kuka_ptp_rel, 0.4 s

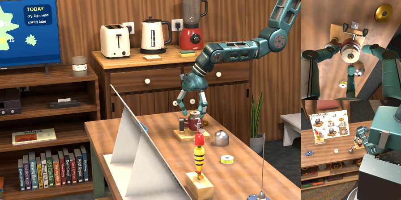R joints -38 20 72 -18 -56 -151, 469 273 101, 0 0 -100, -97 -26 0, 61, tips 0 -39 153, 34 20 152, -34 19 152. Torso joints 835. Base. Camera 116 2051 697, 28 -92 -29, -96 -28 -3

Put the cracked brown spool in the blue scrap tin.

PTP_REL {A1 0.10, A2 0.06, A3 -0.34, A4 0.03, A5 0.29, A6 -0.01}
GRIP(57.1)
SET_thumb({thumb_x 0.0, thumb_y 3.3, thumb_z -0.3})
SET_index({index_x -3.5, index_y -1.9, index_z 0.1})
SET_middle({middle_x 2.8, middle_y -1.7, middle_z 0.0})
